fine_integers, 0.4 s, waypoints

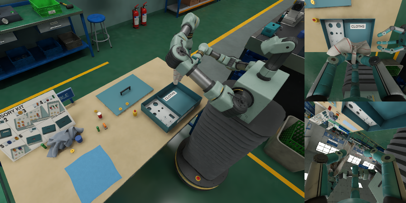R 484 -72 297, -17 94 -30, -98 -18 1, 49, tips 0 -33 146, 28 16 146, -28 16 147. L 491 57 450, 0 0 -100, 50 -87 0, 4, tips 0 4 146, 8 -10 146, -11 -6 145. Base. Camera -1 855 1062, 43 -47 -77, -69 -72 5
48354,-7247,29674,-15829,13236,11645,4939,0,-3277,14619,2814,1629,14608,-2842,1639,14669,49107,5668,45000,-30326,-8155,-1,359,0,445,14587,761,-951,14569,-1098,-648,14520,0,0,0

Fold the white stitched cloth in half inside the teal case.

48295,-6742,29607,-15798,13330,11643,4962,0,-3302,14625,2748,1604,14579,-2903,1610,14612,49120,5631,45001,-30329,-8159,9,3364,0,-2311,12500,-2387,1339,11669,2150,1203,11801,0,-18,0
